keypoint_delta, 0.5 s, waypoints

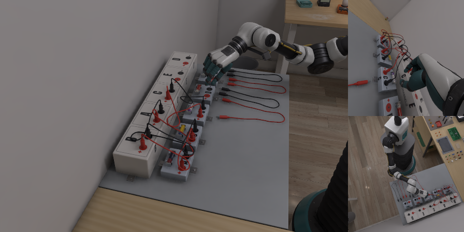R 120 621 962, -46 88 -11, -61 -41 -68, 13, tips 15 27 125, 15 67 126, 7 44 75, -10 40 66, -21 39 60. Base. Camera 1576, -1 63 78, 100 2 0

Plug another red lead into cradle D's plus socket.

R564561454446464547471481519t500500500i500500500m500500500r500500500l500500500 B500500500
